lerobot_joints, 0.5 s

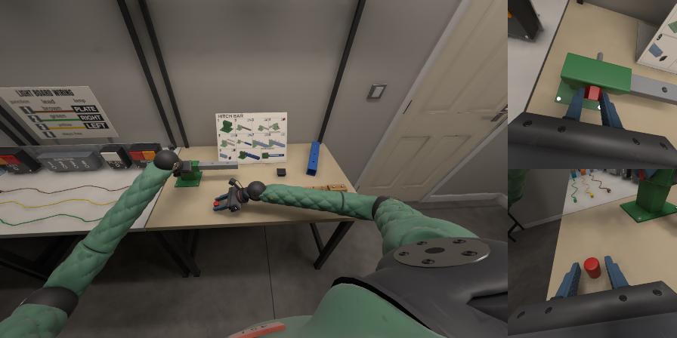R joints 30 50 -58 117 -109 29 -23, 656 -64 23, 34 82 -45, 92 -39 0, 45. L joints 42 24 -46 103 -151 81 32, 857 35 100, 57 -20 -80, -32 -95 1, 29. Torso joints 710. Camera 140 -35 677, 69 -29 -66, -39 -92 0
{"right_j1.pos": 30.4, "right_j2.pos": 49.6, "right_j3.pos": -57.8, "right_j4.pos": 116.9, "right_j5.pos": -108.9, "right_j6.pos": 28.7, "right_j7.pos": -23.2, "right_grip.pos": 41, "left_j1.pos": 41.9, "left_j2.pos": 24.0, "left_j3.pos": -46.5, "left_j4.pos": 103.2, "left_j5.pos": -151.5, "left_j6.pos": 80.6, "left_j7.pos": 31.9, "left_grip.pos": 26, "t1.pos": 710.2}

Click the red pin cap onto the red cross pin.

{"right_j1.pos": 30.4, "right_j2.pos": 49.6, "right_j3.pos": -57.8, "right_j4.pos": 116.9, "right_j5.pos": -108.7, "right_j6.pos": 28.6, "right_j7.pos": -23.3, "right_grip.pos": 0, "left_j1.pos": 41.8, "left_j2.pos": 24.0, "left_j3.pos": -46.5, "left_j4.pos": 103.2, "left_j5.pos": -151.5, "left_j6.pos": 80.5, "left_j7.pos": 31.9, "left_grip.pos": 17, "t1.pos": 710.2}
